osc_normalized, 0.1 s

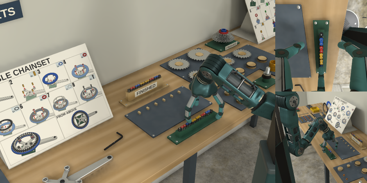R 229 248 51, 0 0 -100, -97 -24 0, 105, tips 0 -61 153, 53 31 153, -53 30 153. Base. Camera -808 364 843, 82 9 -56, 9 -100 -3

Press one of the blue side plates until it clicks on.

[0.001, 0.002, -0.033, 0.000, 0.000, 0.000, -0.44, 0.000, 0.000, 0.000, 0.000, 0.000, 0.000, 0.000, 0.000, 0.000, 0.000, 0.000, 0.000]
